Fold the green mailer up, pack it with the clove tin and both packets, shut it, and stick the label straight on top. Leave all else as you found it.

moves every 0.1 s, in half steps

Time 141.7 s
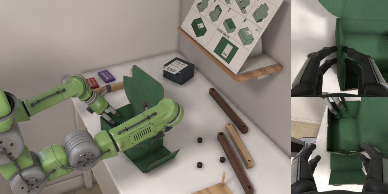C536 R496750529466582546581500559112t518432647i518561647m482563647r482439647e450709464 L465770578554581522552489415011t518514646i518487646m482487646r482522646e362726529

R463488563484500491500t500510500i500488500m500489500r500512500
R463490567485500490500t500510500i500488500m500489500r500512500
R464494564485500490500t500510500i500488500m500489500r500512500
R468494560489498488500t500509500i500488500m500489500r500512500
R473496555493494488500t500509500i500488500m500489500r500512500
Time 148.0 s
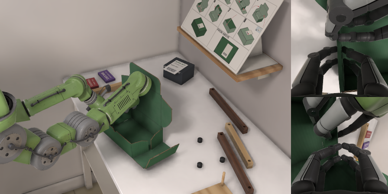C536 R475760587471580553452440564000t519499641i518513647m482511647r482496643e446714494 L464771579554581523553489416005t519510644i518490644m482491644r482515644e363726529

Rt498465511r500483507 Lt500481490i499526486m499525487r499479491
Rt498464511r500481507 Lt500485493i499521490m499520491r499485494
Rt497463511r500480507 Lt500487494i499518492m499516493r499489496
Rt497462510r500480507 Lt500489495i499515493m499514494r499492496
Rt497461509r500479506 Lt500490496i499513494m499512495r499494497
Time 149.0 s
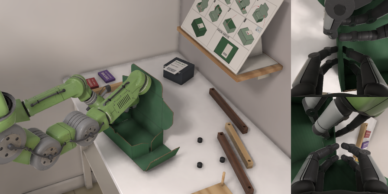C536 R475758587471580553452440564004t519492644i518512647m482511647r482490646e446714494 L464771579554581523552489415004t519510645i518491644m482492644r482513644e363727529

Rr500479506 Lr499471483
Rt496461508 Lm500535476
Rr500478506
Lt500476485i500533479m500532480r499476487
Rr500478505 Lt500481489i499525486m499524486r499484492
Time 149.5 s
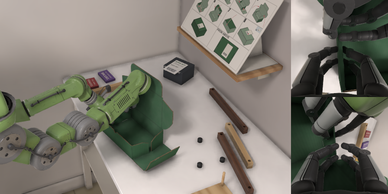C536 R475758587471580553452440564004t519492644i518512647m482511647r482489646e446714494 L464771579554581523552489415003t519510644i518491644m482492644r482513644e363727529

Lt500485492i499520490m499519491r499490496
Lt500487493i499516492m499515493r499494497
Rt496462507 Lt500489495i499514494m499512495r499496498
Lt500490495i499512495m499511495r499498498
Rr500479505 Lt500491496i499510496m499509496r499499499
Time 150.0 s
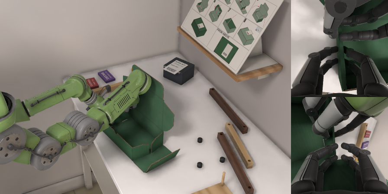C536 R475758587471580553452440564007t518489645i518512647m482511647r482487647e446713494 L464771579554581523552489415005t519511645i518491644m482491645r482513644e363726529

Rt496464507 Li499509496m499508496r499502500
Li499508497m499507497r499503501
Rt497466507r500482505 Lt500493497i499506498m499505499r499505502
Rt497467507r500483505 Lt500496498i499502499m499501500r500501500
Rt498468507 Lt500498498i499500499m499500500r500502500
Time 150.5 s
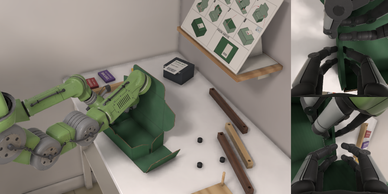C536 R475758587471580553452440564008t517488645i518512647m482511647r482486647e446713494 L464770578554581523552489415007t518511645i518489645m482489646r482517645e363726529

Rr500484505 Lt500499499i499500499m500500499r500503500
Rt498469507r500485505 Lt500501500i499500500m500500499r500505501
Rt499470507 Lt500502501i499500500
Rt499470507r500485504 Li500499501r500504501
R497550499t499471507r500486504 Lt500502501m500501500
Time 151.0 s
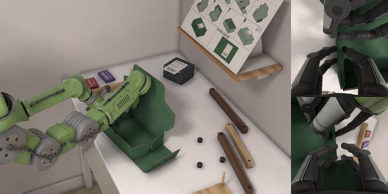C536 R475758587472580553452440564007t518489645i518512647m482511647r482487647e446714494 L464770578554581523552489415011t518513646i518486646m482487646r482522645e363726529

R496554497 Li500499500m500500501
R498558496t499471507 Lm500499500r500502500
R498558496t500471508r500486505 Lt500501500r500502501
Rt500470508 Lt500499500i500501500m500501499r500500501
R496554497r500483505 Lt500499500
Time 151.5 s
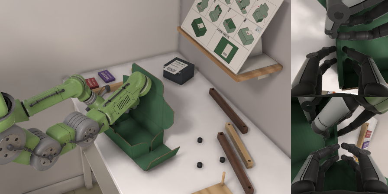C536 R475760587471580553452440564002t518494644i518512647m482511647r482491646e446714494 L464770578554581523552489415013t518513646i518485646m482486646r482524646e363726529

Lm500502500r500499500
Rt500466509r500481506 Li500501500
Rr500480506 Lt500501500
Lm500501500
Rt501465508r500479505
Rr500478505
Rt501464508
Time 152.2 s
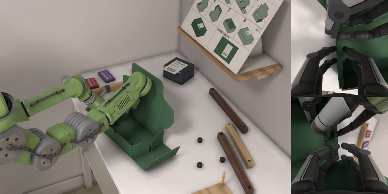C536 R475760587471579554452440564002t518494644i518512647m482511647r482491646e446714494 L464770578554581523552489415013t518514646i518485646m482486646r482523646e363726529

Rr500478506
Rr500478506 Lt500497499i500505499m500505498r500496499
Rt500464509r500478506 Lt500487495i500519492m500519492r500482494
Rt500464508r500477506 Lt500477488i500533481m500533480r500467484
Rt500463508 Lt500473483i500540471m500540471r500461476
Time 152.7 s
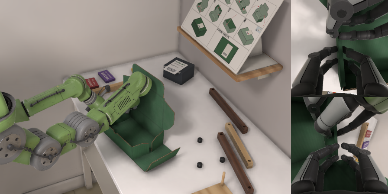C536 R475759587471580553452440564003t519493644i518512647m482511647r482490646e446714494 L464771578554581523552489415004t518509645i518490645m482491645r482511642e363726529

Rr500477506 Lt500473483i500538473m500538472r500470481
Lm500537473r500471482
Rr500476506 Li500537474
R495550496
R496530493t499463508
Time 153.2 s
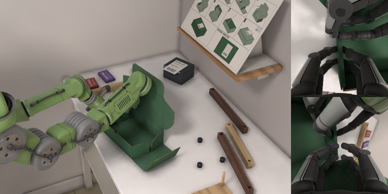C536 R475759587471580553452440564005t519491644i518512647m482511647r482488646e446714494 L464771578554581523552489415003t518509644i518490644m482491644r482511642e363727529

R496508493
R498492492
R502478483t500468504i500502500m500503499r500481502
R515462451t500484500i500508500m500509500r500500497e502516474 Le501498502
R527448418499504503500t500509496i500513500m500514500r500505495e506520456 L498500496500500500500e500506500
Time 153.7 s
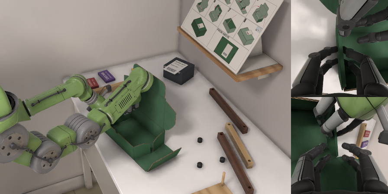C536 R478752581472581552452441566042t518457651i518516647m482516647r482469650e446715491 L465771579554581523552489415003t518509644i518491644m482492644r482511642e362726529

R533464396488522515500t500511496i500517500m500517500r500501496 L497502495504500503500
R539478394475544529500t500508497i500514500m500513500 L497502495507500505500
R539490398465562541500r500497499 L498504496511500508500
R540496404459570547500t500501499 L501504497511500508500t500475485i500534478m500533478r500474485
R545500401460574544500i500501500 L499504498508500507500t500475484i500535477m500534477r500472484
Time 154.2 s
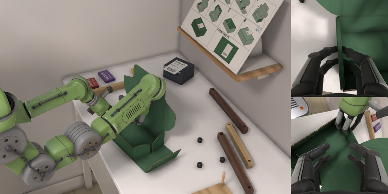C536 R488748555469584544506455589047t518468647i518532647m482531647r482469647e449714479 L465771578550582529553498415003t519509644i518490644m482492644r482511642e363727528

R549500397460576539500 Lt500474483i500537475m500535475r500470482
R553502395462578536500 Li500537474
R556502396466580534500e517478459
R555506398466582534500e520482460 Le503498501
R553510404466584534500
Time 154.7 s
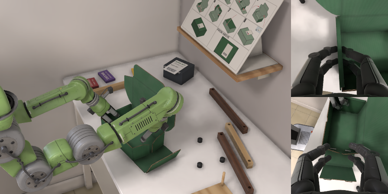C536 R502749528471588539575495566047t518468647i518532647m482531647r482469647e453707468 L465771578549582530553499415003t519509644i518490644m482492644r482511642e364727528

R551512412466584534500
R548514416466584534500e527480474
R545518422468584533500e530492475
R544522429470584534500e529498473
R540530438484588533500e521518466 Le503500501
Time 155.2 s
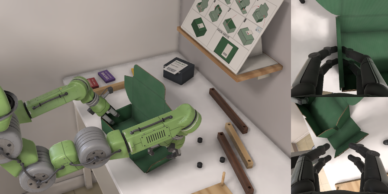C536 R515754508472589536594533494047t518468647i518532647m482531647r482469647e459703460 L465771578549582530553499415003t519509644i518490644m482492644r482511642e364727528

R534538445498590530500e503540455 Le503498501
R526546459515590524500e471564445 L497504499e503496501
R519548472530588514500
R514552479538588507500
R511548483536582504500
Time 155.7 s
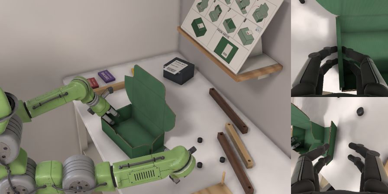C536 R522766500498574567557556440047t518468647i518532647m482531647r482469647e449719447 L465771578549582530553499415003t519509644i518490644m482492644r482511642e364726528

R506530490523552501500
R502510499511520499500
hold
hold
R497500499499500498500
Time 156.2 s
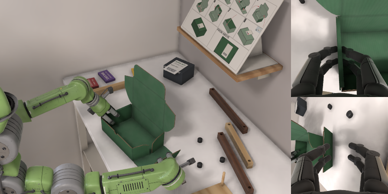C536 R524769499509569572547561436047t518468647i518532647m482531647r482469647e441726444 L465771578549582530553499415003t519509644i518490644m482492644r482511642e364726528

hold
R491504509
R483512527496500497500
R472516542500500500500
R467510545511500508500
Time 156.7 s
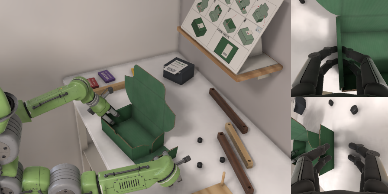C536 R520771505509569572547560436047t518468647i518532647m482531647r482469647e438727446 L465771578549582530553499415003t519509644i518490644m482492644r482511642e364726528

R466504543518500513500
R467504540518500513500
R469502539514500509500r500499500
R470502538508500507500
R476500531505500504500r500497501
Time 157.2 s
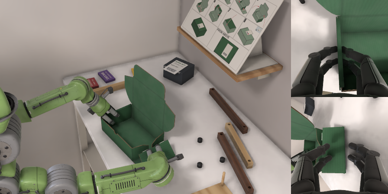C536 R512772515503560580541572444047t518468647i518532647m482531647r482471646e435729447 L465771578549582530553500415003t519509644i518490644m482492644r482511642e364726528

R479500525504500503500r500496501
R488494515509500504500m500501500
R494484506515500510500
R496476502519500515500m500497500r500498501
R498466501522500516500m500494500
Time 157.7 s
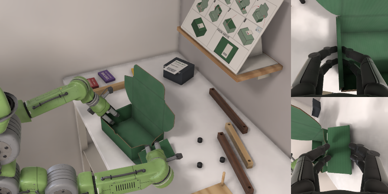C536 R510768517499552585535580452047t518468647i518532647m482537647r482467647e435729447 L465771578549582530553500415003t519508644i518490644m482492644r482511642e364726528

R495462507522500516500m500492499
R488462515518500513500m500491499r500499500
R481466524514500509500m500490499r500500499
R475474534510500506500m500490500r500501499
R470482538r500502499
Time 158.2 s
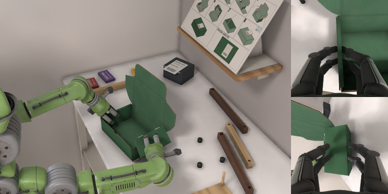C536 R507760523495541591528588462047t518468647i518532647m482529646r482467647e435728447 L465771578549582530553500415003t519509644i518490644m482492644r482511642e364726528

R470488538499500498500
R471494536491502491500t500499500i500501500m500500501r500499500
R471500536479504482500m500502500r500499500
R474500532470504473500t500497500i500503500m500505500r500497500
R477498526463504470500m500505500
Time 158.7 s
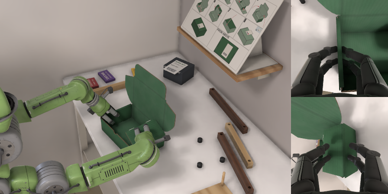C536 R500759531504556583539575447050t518466647i518533647m482531646r482466646e427728449 L465771578549582530553500415003t519509644i518490644m482492644r482511642e364726528

R482500521462504466500m500505500
R484504517460504467500m500504500
R487508514460502467500t500502500i500496500m500497500r500503500
R489510513460502467500t500507499i500490498m500489499r500510499
R491514509463502468500
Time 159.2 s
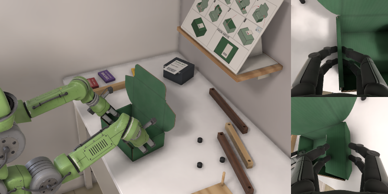C536 R497762534526577558555538425043t518469646i518529646m482530646r482469646e420726452 L465771578549582530553500415003t519509644i518490644m482492644r482511642e364726528

R492516506466502470500t500506499i500492499m500490499r500509499
R495518503470500473500t500505500i500494500m500491499r500508499 Lt499474484i501538473m501535476r501471483
R496520502473500478500t500505500i500494500m500491499r500508499
R498520501480500483500t500506499i500493499m500490498r500510498
R499520498485500490500t500499501i500504501m500502501r500499501
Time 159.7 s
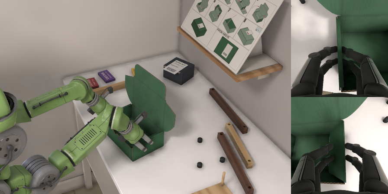C536 R497765535543581540559508420027t518478645i518521645m482522645r482477645e418727455 L465771578549582530553500415003t518509644i518490644m482492644r482511642e364726528

R499522498490500494500t500498501i500504501m500503501r500499501
R499524498491500496500i500505502m500504502r500497502
R499518498493500495500t500504501i500502501m500501501r500499501
R499512498
R501508497t500505500
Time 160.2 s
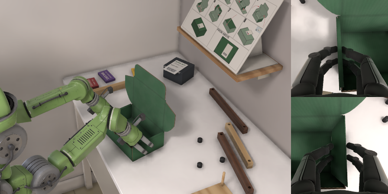C536 R497769535546582535560501420031t518479647i518526647m482525647r482474647e417728456 L465771578549582530553499415003t518509644i518490644m482492644r482511642e364726528

R503504494501498502500t500506500
R504502491504494503500t500506500
R506500490507492505500t500506500
R506500490508494507500t500506500
R506500490508494507500t500507497i500490497m500490497r500511497
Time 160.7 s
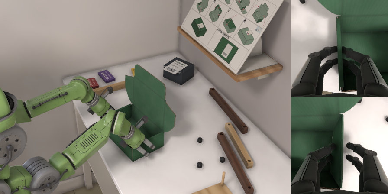C536 R498770533541582541563507423025t518484648i518526647m482525647r482472647e418728454 L465771578549582530553499415003t518509644i518490644m482492644r482511642e364726528

R506500490507494505500t500519490i500472489m500472489r500530488
R504498491506496503500t500530482i500459478m500459478r500544477
R505498493t501531481i500463478m500463478r500544474
Ri500468481m500468481r500540476
R503498496500500500500t501530481i500470483m500470483r500538477
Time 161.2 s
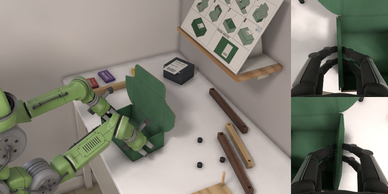C536 R499771532538581545565511425008t518488645i518512642m482512642r482481645e418729453 L465771578549582529552499415003t518509644i518490644m482492644r482511642e364726528

Rt500530481
hold
hold
R501498497
R501500497
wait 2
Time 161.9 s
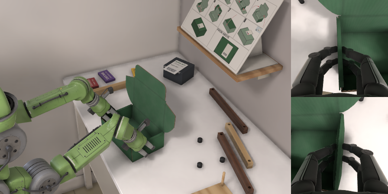C536 R499771532537581545566511425008t518488645i518512642m482512642r482481645e418729453 L465771578549582530552499415003t518509644i518490644m482492644r482511642e364726528

hold
R501494497t500516492i500484493m500484493r500521491
R501492497t500499500i500499500m500499500r500501500
R501490497i500501500m500501500r500499500
R502490499t500499500i500501500m500501500r500500499
Rt500500499i500502500m500502500r500501499
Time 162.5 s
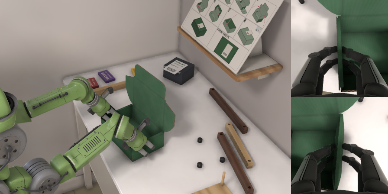C536 R499770532537581545565511425014t518484646i518514643m482513643r482476646e418728453 L465771578549582530552499415003t518509644i518490644m482492644r482511642e364726528

Rt500500499i500502500m500502500r500501499
Rt500500499i500503500m500503500r500501499
Rt500500499i500501500m500501500
Ri500499500m500499500
Rt501498500i500507504m500507504r500499500
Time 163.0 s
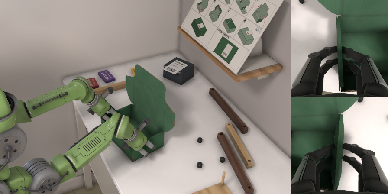C536 R499770532537581545565511425018t518482646i518515643m482515643r482474646e418728453 L465771578549582530552499415003t518509644i518490644m482492644r482511642e364726528

Rt501498501i500503504m500503504
Ri500501503m500501503
Rt500499501m500497501r500500501
Ri500496500m500495500
Ri500495500m500495500r500501500
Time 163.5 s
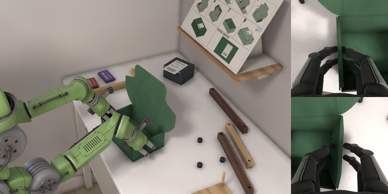C536 R499770532538581545565511425021t519479647i518517646m482516647r482469648e418728453 L465771578549582530552499415003t518509644i518490644m482492644r482511642e364726528

Rm500495500 Lt500473483
Ri500495500m500495500
Ri500495500m500495500
Ri500498500m500500499r500502499
Rt500510497i500487495m500486494r500516496
Rt500523490i500471483m500470482r500534487
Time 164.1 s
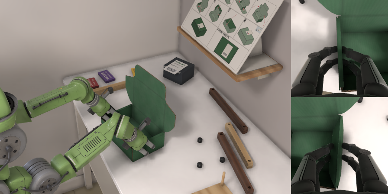C536 R499770532538581545565511425015t519480647i518512647m482511646r482470647e418728453 L465771578549582530552499415003t518509644i518490644m482492644r482511642e364726528

Rt500532482i500459470m500458470r500547476
Rt500530482r500541478
R496498502i500464474m500463473r500537480
Ri500465476m500464475
Rt500529484 Lr501472484
hold
R496500502
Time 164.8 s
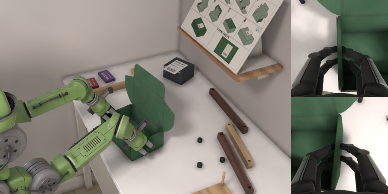C536 R499770532538581544565511425006t518485645i518507643m482506644r482479645e418728453 L465771578549582530552500415003t518509644i518490644m482492644r482511642e364726528

R496504502
R496506502
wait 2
Rt500526486i500468479m500467478r500533483
Rt500520490i500475486m500475485r500525489
Rt500514494i500484492m500483492r500515494
Rt500511496i500489496m500488495r500510497
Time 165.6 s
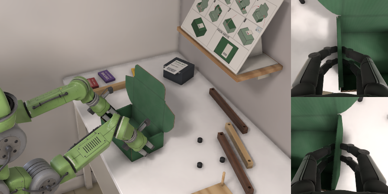C536 R499771532538581545565511425007t518484645i518507644m482506644r482479645e418729453 L465771578549582530552500415003t518509644i518490644m482492644r482511642e364726528

Rt500508497i500492497m500491497r500507498
Rt500507497i500494498m500493497r500505498
Rt500505498i500496499m500495499r500503499 Lt500479488i500530481m500528483r500478489
Ri500497499m500496499r500502499 Lt500493496i500511495m500510495r500492497
Rt500504499i500498500m500497500r500501500 Lt500501500i500500501m500499500r500500501
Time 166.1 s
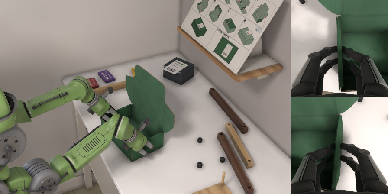C536 R499770532538581545565511425010t518483646i518509645m482508645r482477645e418729453 L465771578549582530552500415004t519509644i518489645m482491645r482511642e364726528

Lt500501500i500499500r500501500
Rm500497499 Lt500502500i500499500m500499500r500502500
Rr500501499 Lt500502500i500499499m500499500r500502500
Rt500504498i500498499m500497499 Lt500506501i500494500m500493500r500507501
Lt500509502i500490501m500488501r500512503
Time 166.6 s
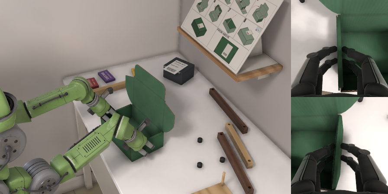C536 R499770532538581545565511425011t518483646i518510645m482509645r482475645e418729453 L465771578549582530552500415011t519513644i518486645m482488645r482515643e364726528

Rr500501500 Lt500509502i500490501
Rm500498500 Li500494501r500506502
Lt500503501i500498501r500500502
Rt500504499i500499500 Lm500499501
hold
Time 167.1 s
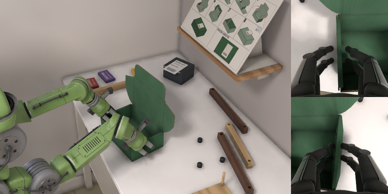C536 R499770532538581545565511425011t518483646i518510645m482509645r482475646e418729453 L465771578549582530552499415030t519522647i518477647m482477646r482524647e364726528

Lr500499500
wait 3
L498500501
hold
L500500500
L500500500
hold
hold
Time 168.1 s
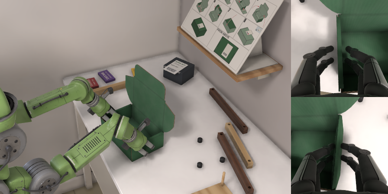C536 R499770532538581545565511425011t518483646i518510645m482509646r482475646e418729453 L465772579549582530552499415030t519522647i518477647m482477647r482523647e364726528

L496470500490500494500
L496440500482500487500t500497500i500503500m500503500r500497500
L500416504487500489500t500495500i500505500m500506500r500495500
L510410506493504499500t500495500i500505500r500495500
L517424502488524520500t500495499i500507498m500507498r500493498
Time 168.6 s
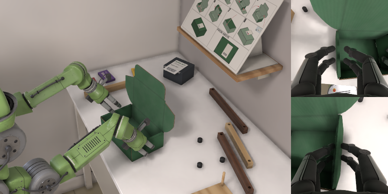C536 R499770532538581545565511425011t518483646i518510645m482509646r482475646e418729453 L466754579553582520550489414020t519518647i518482647m482482647r482518647e365721530

R500504500 L520448494479548541500t500499500i500502500m500502500r500498500
L517470489476564549500
L512482485478570548500
L512490476487578534500
L517488468492586515500
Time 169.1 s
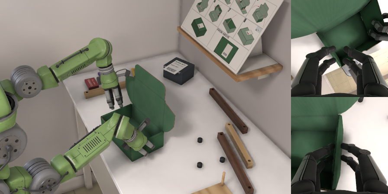C536 R499770532538581545565511425011t518483646i518510645m482509646r482475646e418729453 L469749574519597483496484401018t519517647i518483647m482483647r482517647e389702545

L521492462499590494500
L521494459503588476500
L523500458503588467500
L526500459503586462500
L531500461504586460500
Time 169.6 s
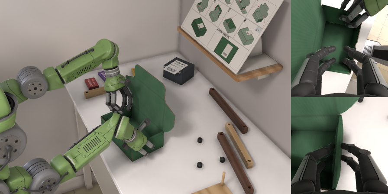C536 R499770532538581545565511425011t518483646i518510645m482509646r482475646e418729453 L476749563523592469424497435018t519517647i518483647m482483647r482517647e394703546

L537500462505586459500
L541500467508586460500
Rm500496499 L544500468513584457500t500499500i500501500m500502500r500499500
L548502468517582455500t500495500i500505500m500505500r500495500
L552502466519580451500m500505500
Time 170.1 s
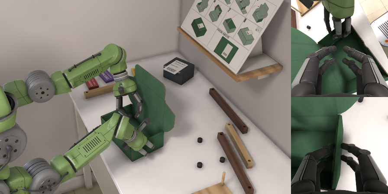C536 R499770532538581545565511425011t518483646i518510645m482509646r482475646e418729453 L488749554529586459406534505013t519514647i518485647m482486647r482515647e400708547

L556504464522576448500t500495498i500507497m500507497r500493497
L558506465524572442500t500499500i500501500m500501500r500499500
L564508462525566444500t500495498i500508497m500508497r500492497
L567514460523558449500t500487495i500518492m500519492r500482492
L560520459519538467500t500479489i500529483m500529483r500471483
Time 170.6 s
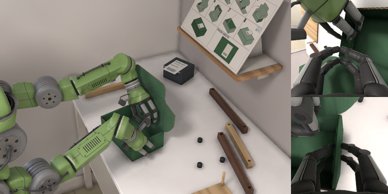C536 R499770532538581545565511425011t518483646i518510645m482509646r482475646e418729453 L505752544541579454450562561000t519506644i518495643m482495644r482506644e407713545

L543526461514516488500t500504502i500494503m500494502r500505502
L524518473509502500500r500506503
L508508489t500506502m500493503r500507503
hold
hold
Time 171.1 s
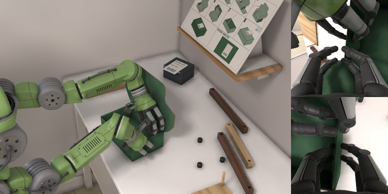C536 R499770532538581545565511425011t518483646i518510645m482509646r482475646e418729453 L510755540541581457452559565008t519512646i518489647m482488647r482512646e411713542

hold
Lt500499500m500501500r500499500
L498502496r500499500
L499508494500502500500
L500516491500504500500
L499518494500504500500
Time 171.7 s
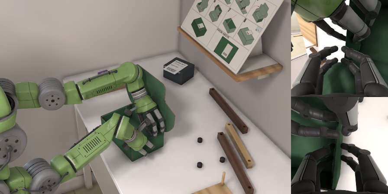C536 R499770532538581545565511425011t518483646i518510645m482509646r482475646e418729453 L510757539540581457453559566007t519511646i518489647m482489647r482511647e411713542

L499516498
L497510499m500499500
L497508499t500504502
Lt500506503
Lr500502501
Rt500508497i500491497m499490495r499508498 Lt499507504
Rt500518492i500477488m499476486r499523492 Lt499508504
